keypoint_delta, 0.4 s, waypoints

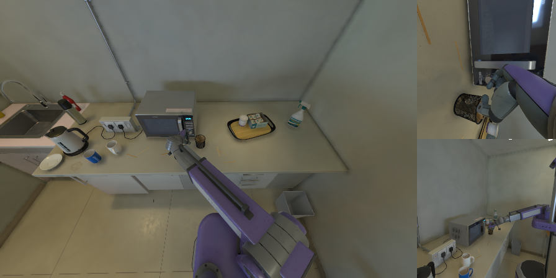R -135 772 608, 60 75 29, -44 0 90, 2, tips 18 32 104, 18 63 105, 6 36 87, -8 31 78, -18 32 70. Base. Camera 879, 0 78 62, 100 0 0

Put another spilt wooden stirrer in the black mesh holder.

R480503503455536445457539455t500500500i500500500m500500500r500499499l501500500
